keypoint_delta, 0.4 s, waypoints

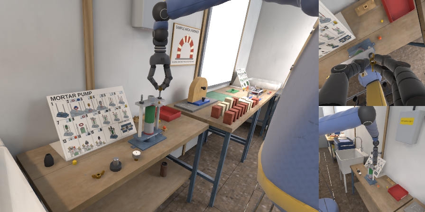R 22 215 958, 8 100 3, 94 -9 32, 8, tips 0 -17 176, 15 14 177, -15 15 177. Base. Camera 528, 3 33 94, 100 -9 0

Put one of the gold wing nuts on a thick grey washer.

R501501500508500504492501498t500508496i500494498m500493497 B500500500
